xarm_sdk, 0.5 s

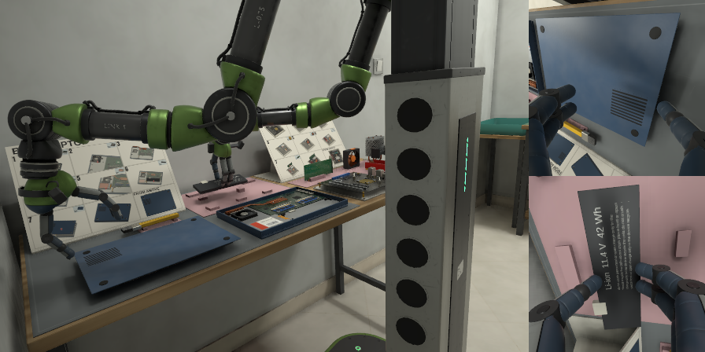R 557 59 70, 23 -4 -97, -95 19 -23, 39, tips 0 -26 145, 12 30 147, -12 30 147. L 366 555 98, -9 -47 -88, 15 87 -48, 96, tips 0 57 145, 12 -56 146, -12 -55 146. Base. Camera -351 770 343, 68 -69 -24, -73 -68 -9
right.set_servo_cartesian([557.0, 59.2, 70.4, -166.7, 0.4, -101.3])
right.set_gripper_position(262)
right.move_thumb(0.0, -26.3, 145.4)
right.move_index(11.5, 29.7, 146.9)
right.move_middle(-11.5, 29.7, 147.2)
left.set_servo_cartesian([365.7, 555.5, 98.3, -151.5, -0.3, 170.0])
left.set_gripper_position(646)
left.move_thumb(0.0, 57.3, 145.3)
left.move_index(11.5, -55.7, 146.4)
left.move_middle(-11.5, -55.5, 146.4)
base.move(0.0, 0.0, 0.0)

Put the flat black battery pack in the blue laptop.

right.set_servo_cartesian([421.9, 45.9, 71.1, -172.0, 0.0, -100.8])
right.set_gripper_position(162)
right.move_thumb(0.0, 2.2, 133.1)
right.move_index(11.5, 6.4, 139.8)
right.move_middle(-11.5, 5.4, 139.1)
left.set_servo_cartesian([366.1, 555.7, 98.2, -151.5, -0.3, 170.0])
left.set_gripper_position(647)
left.move_thumb(0.0, 57.7, 145.3)
left.move_index(11.5, -56.0, 146.3)
left.move_middle(-11.5, -56.2, 146.3)
base.move(0.1, 0.0, 0.0)
